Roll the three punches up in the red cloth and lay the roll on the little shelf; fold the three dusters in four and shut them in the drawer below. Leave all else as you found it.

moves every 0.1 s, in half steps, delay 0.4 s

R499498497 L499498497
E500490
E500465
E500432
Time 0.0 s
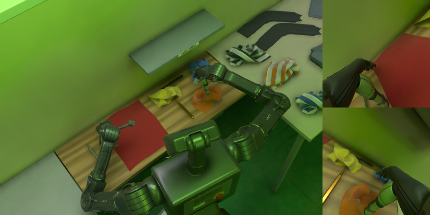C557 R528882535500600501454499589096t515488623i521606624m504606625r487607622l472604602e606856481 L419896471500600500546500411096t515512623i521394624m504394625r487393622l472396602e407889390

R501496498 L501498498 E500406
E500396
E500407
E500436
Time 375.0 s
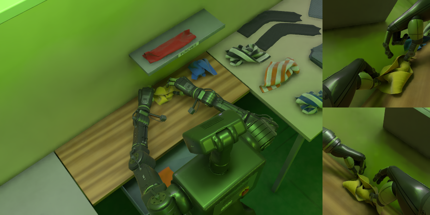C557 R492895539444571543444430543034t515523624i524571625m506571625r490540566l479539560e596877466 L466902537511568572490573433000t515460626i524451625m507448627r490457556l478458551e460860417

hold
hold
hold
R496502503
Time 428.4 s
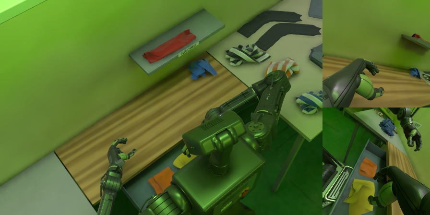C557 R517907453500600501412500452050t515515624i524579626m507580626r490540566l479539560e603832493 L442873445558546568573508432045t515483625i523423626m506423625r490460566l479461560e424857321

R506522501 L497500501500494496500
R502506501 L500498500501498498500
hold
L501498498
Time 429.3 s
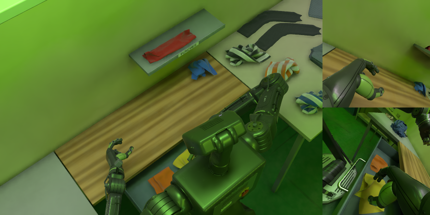C557 R522920453500600500417500444050t515515624i524579626m507580626r490540566l479539560e601836492 L440873446552537577583500444045t515483625i523423626m506423625r490460566l479461560e431866320

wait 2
R499504497498500503500t500506500i500495500m500495500
R498512495497500505500
R500520491495500509500i500494500m500495500e493504501
R500524491494500510500t500501500i500498500m500499500e493506501
R499524493491500511500t500505499i499497499m500497499r500500499l500500499
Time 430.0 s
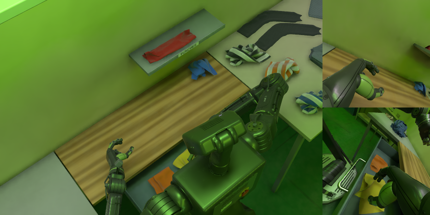C557 R522920453500600500417500444049t515515624i524579626m507580626r490540566l479539560e601836492 L440873446552537577583500444045t515483625i523423626m506423625r490460566l479461560e431866320

R500526496492500509500t500502500i500498500m500497500r500501500l501500500
R498526499496500507500t500504499i500496499m500497499r500500499
R501526498497500505500t500499500i500501500m500501500r500500501e492516498
R501524498t500499500i500501500m499500500
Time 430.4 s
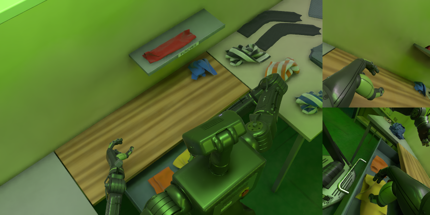C557 R521924451494600496417493444038t515520624i524573626m507574625r490540566l479539560e600837492 L440873446552537577583500444045t515483625i523423626m506423625r490460566l479461560e432866320

R503520499m500500501
R501514498e501516494
R500510500
R502506501r500500499
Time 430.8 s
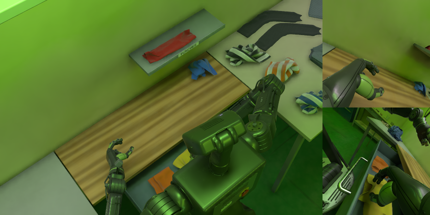C557 R521930451489599492418487445033t515523624i524571625m507572625r490540566l479539559e598840492 L440873446552537577583500444045t515483625i523423626m506423625r490460566l479461560e431866320

hold
hold
hold
R501498498
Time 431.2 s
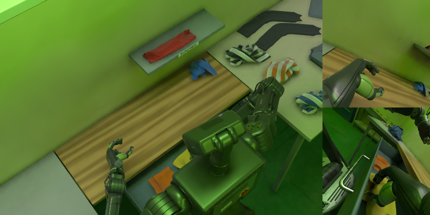C557 R521933451489599493418487445034t515522624i524572625m507572626r490540567l479539560e598842492 L440873446552537577583500444045t515483625i523423626m506423625r490460566l479461560e431866320

Rt500504500i500496500m500494499
hold
Rt500504500i500495500m500495500
Rt500503500i500495500m500496500
Rt500503500m500496500
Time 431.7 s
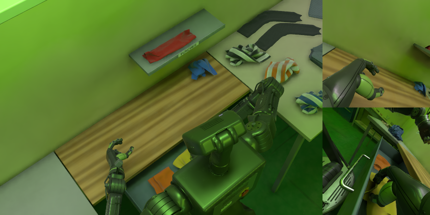C557 R521934451489599493418487445034t515522624i524571625m507571626r490540566l479539560e598842492 L440873446552537577583500444045t515483625i523423626m506423625r490460566l479461560e431866320

Rt500503500i500495500m500495500
Rt500504500i500495500m500495500
Ri500495500m500495500
Rt500504500i500495500m500495500
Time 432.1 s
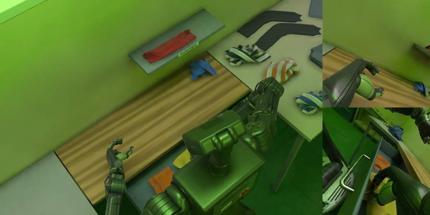C557 R521934451489599493418487445023t515527624i524565625m507564625r490540566l479539560e598842492 L440873446552537577583500444045t515483625i523423626m506423625r490460566l479461560e431866320

Rt499504500i500495500m500495500
Rt499504500i500495500m500495500
Rt500504500i500495500m500494500
Rt500505500i500494500m500494500
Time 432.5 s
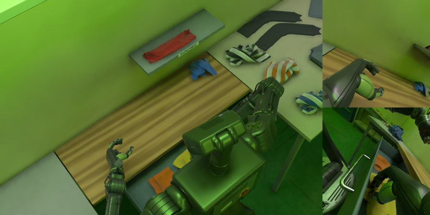C557 R521934451489599493418487445013t516531624i524559625m507558625r490540566l479539560e598842492 L440873446552537577583500444045t515483625i523423626m506423625r490460566l479461560e431866320

Rt500505500i500494500m500494500
Rt500506500i500494499
Rt500507500m499496499
Rt500505498i499498499m499496498
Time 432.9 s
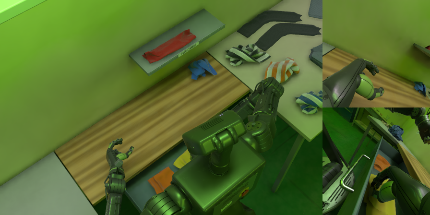C557 R521934451489599493418487445003t515535624i524553626m507552626r490540566l479539560e598842492 L440873446552537577583500444045t515483625i523423626m506423625r490460566l479461560e431866320

Rt501512496i498496498m499493496r500500499l500500499
Rt502518494i498494498m499491495r500500497l500500497
Rt503521493i498494498m499490495
Rr500500497l500500497
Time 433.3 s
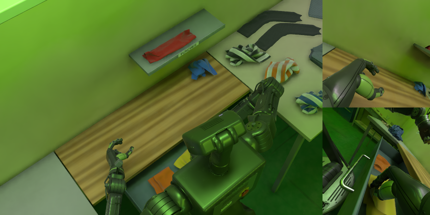C557 R521934451489599493418487445000t514536626i525548625m507550627r490540566l479539560e598842492 L440873446552537577583500444045t515483625i523423626m506423625r490460566l479461560e431866320

Rr500500497
Rr500500497l501501498
Rr500500497l501501498
Rr500500497l500501498
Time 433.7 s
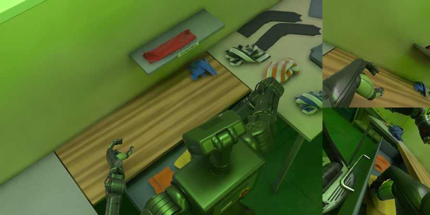C557 R521934451489599493418487445000t514536625i524547625m508549627r490540563l479539557e598842492 L440873446552537577583500444045t515483625i523423626m506423625r490460566l479461560e431866320

Rl500500498
Rr499501498l500500498
Rl500501498
hold
Rr500501499
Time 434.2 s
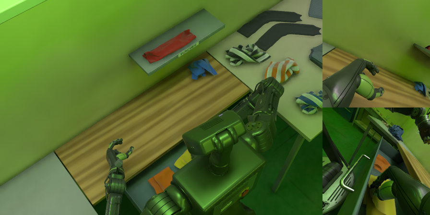C557 R521934451489599493418487445000t515536626i524546624m508549627r490540558l479540552e598842492 L440873446552537577583500444045t515483625i523423626m506423625r490460566l479461560e431866320

hold
Rr500502499
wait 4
R502498501
hold
hold
hold
R501480503
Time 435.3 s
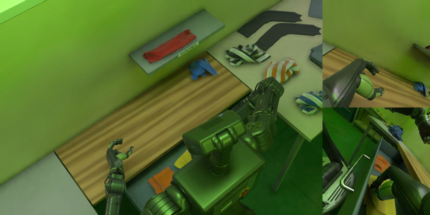C557 R521934451489599493418487445000t515536626i524546624m508549627r490543556l478541551e598842492 L440873446552537577583500444045t515483625i523423626m506423625r490460566l479461560e431866320

R500460504501500498500
R498442508504500497500
R496434507502500497500
R492430509502504497500
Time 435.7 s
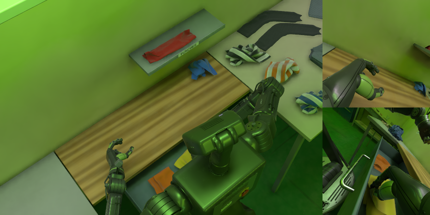C557 R521932451489599493418487445000t515536626i524546624m508549627r490543556l478541551e599841492 L440873446552537577583500444045t515483625i523423626m506423625r490460566l479461560e431866320

R490430510502506497500
R488430514501510498500
R484430516501514498500
R480432519501516498500
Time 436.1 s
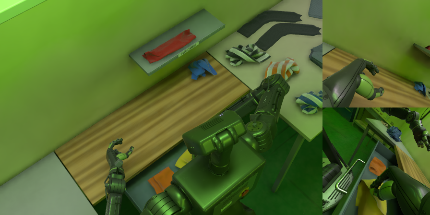C557 R520919453491599494417489446000t515536626i524546624m508549627r490543556l478541551e604835491 L440873446552537577583500444045t515483625i523423626m506423625r490460566l479461560e431866320

R475434520500516500500
R474434522500514500500
R474436522501514498500
R472436521501516498500
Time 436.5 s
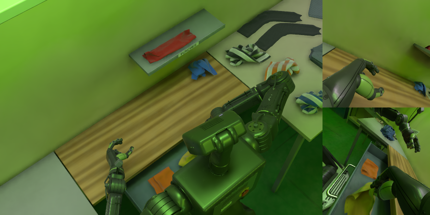C557 R517904457492600496412491454000t515536626i524546624m508549627r490543556l478541551e607829491 L440873446552537577583500444045t515483625i523423626m506423625r490460566l479461560e431866320

R472436521500518500500
R471438523499520502500e487478507
R469438522501522503500
R468440524501524503500
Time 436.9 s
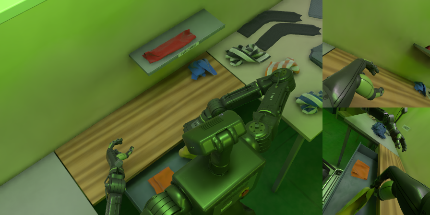C557 R511890461492600497407492464000t515536626i524546624m508549627r490543556l478541551e607826491 L440873446552537577583500444045t515483625i523423626m506423625r490460566l479461560e431866320

R467440523499524502500
R464440523501524503500
R464442523501524503500
R464442523501524503500
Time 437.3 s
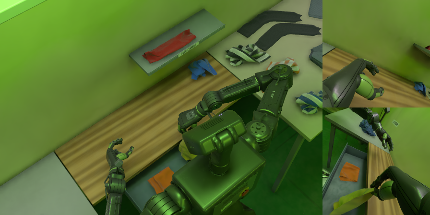C557 R505877466490600498403490479000t515536626i524546624m508549627r490543556l478541551e605821493 L440873446552537577583500444045t515483625i523423626m506423625r490460566l479461560e432866320

R462442522501524503500
R462440522501526503500e464472512 Le499500502
R463440521501526503500
R466440520501524503500
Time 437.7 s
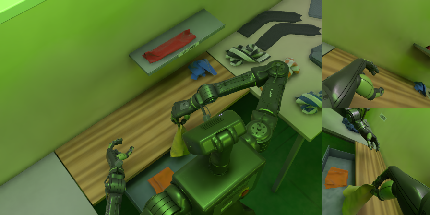C557 R497865472489599500401489497000t515536626i524546624m508549627r490543556l478541551e599818496 L440873446552537577583500444045t515483625i523423626m506423625r490460566l479461560e432866320

R466442520501524503500
R466440520501526503500
R464440519503526504500
R464440519503526502500
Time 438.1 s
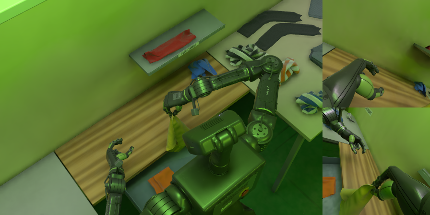C557 R489852477487599502402487515000t515536625i524546624m508549627r490543556l478541551e591812498 L440873446552537577583500444045t515483625i523423626m506423625r490460566l479461560e431866320

R465440517502526501500e452458500
R469446515501524503500
R473454512501520503500
R478462511502516501500
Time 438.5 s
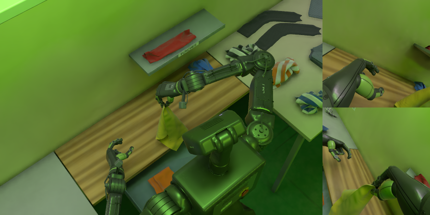C557 R481840481486599506407485534000t514536625i524546624m508549627r490543556l478541551e581806500 L440873446552537577583500444045t515483625i523423626m506423625r490460566l479461560e431866320

R486472508502510501500
R494484503502506501500
hold
hold
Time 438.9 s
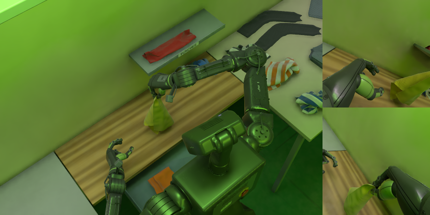C557 R474830484486599508414484548000t514536625i524546624m508549627r490543556l478541551e572799499 L440873446552537577583500444045t515483625i523423626m506423625r490460566l479461560e431866320

hold
hold
hold
R504498500
